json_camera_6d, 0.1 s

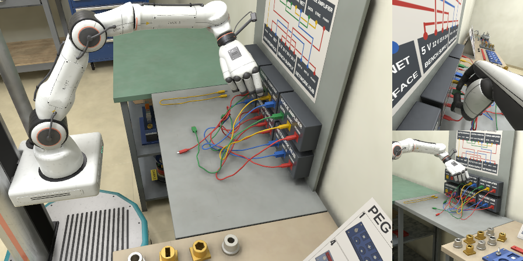R 211 -127 1135, 43 71 56, 12 57 -81, 1, tips 24 51 155, 26 82 157, 9 65 88, -14 62 79, -31 60 72. Base. Camera 775, -3 -78 -62
{"arm": {"position": [0.211, -0.127, 1.135], "rotation": [0.895, -0.416, -0.161, 0.117, 0.568, -0.814], "gripper": 0.001, "thumb": [0.024, 0.051, 0.155], "index": [0.026, 0.082, 0.157], "middle": [0.009, 0.065, 0.088], "ring": [-0.014, 0.062, 0.079], "little": [-0.031, 0.060, 0.072]}, "base": [0.000, 0.000, 0.000]}

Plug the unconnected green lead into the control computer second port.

{"arm": {"position": [0.213, -0.127, 1.136], "rotation": [0.895, -0.416, -0.160, 0.120, 0.570, -0.813], "gripper": 0.000, "thumb": [0.028, 0.076, 0.142], "index": [0.030, 0.058, 0.142], "middle": [0.009, 0.064, 0.088], "ring": [-0.015, 0.062, 0.079], "little": [-0.031, 0.060, 0.072]}, "base": [0.000, 0.000, 0.000]}
